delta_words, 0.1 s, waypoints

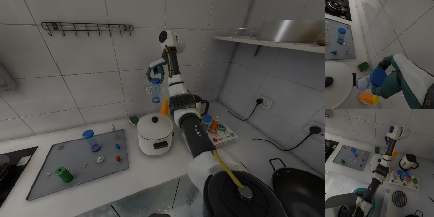R -34 261 646, 0 100 0, -93 0 36, 50, tips 15 14 124, 24 78 125, 6 79 125, -10 42 56, -22 42 51. Base. Head -45 34. Camera 1465, 1 58 81, 100 -2 0

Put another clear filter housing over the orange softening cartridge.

R up 1 tipaway 0 close 15t502526495i499486498m500487497r500499501l500500500 B460452316 E504501
